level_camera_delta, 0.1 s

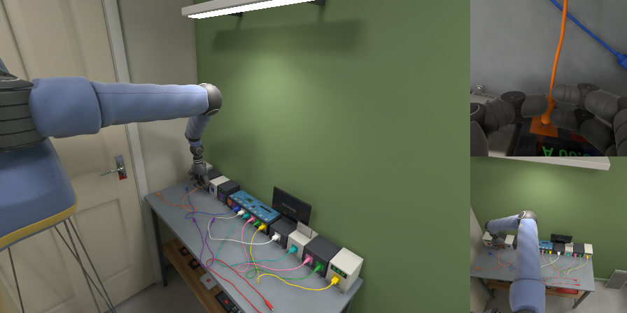R -195 771 1238, 6 100 5, -75 2 66, 1, tips 0 -12 159, 15 12 160, -15 12 160. Base. Camera 814, 1 41 91, 100 -1 0

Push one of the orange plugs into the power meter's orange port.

R505499505500501501499t500521485i500483489m500482489 B500500500
